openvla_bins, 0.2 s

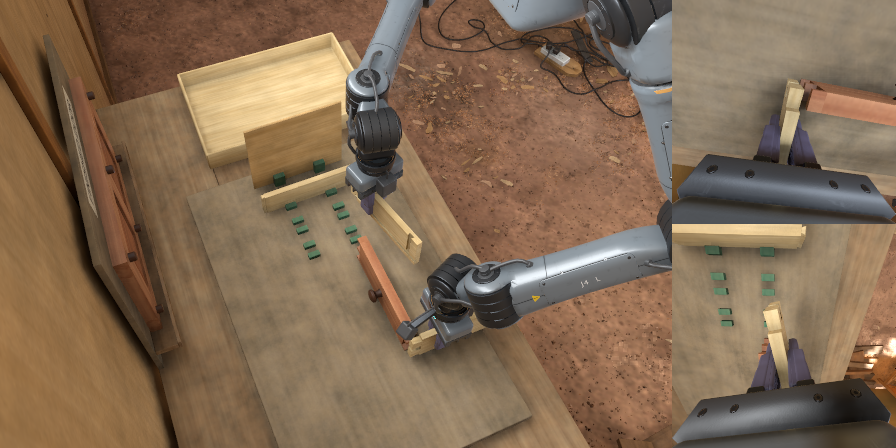R 70 -40 1271, 1 55 84, 82 -48 31, 16. L 188 205 1210, 1 55 83, -39 -77 51, 16. Base. Camera 1180, -1 -55 -84

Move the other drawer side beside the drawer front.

132 128 128 127 92 74 0 128 128 128 128 128 128 1 128 128 128
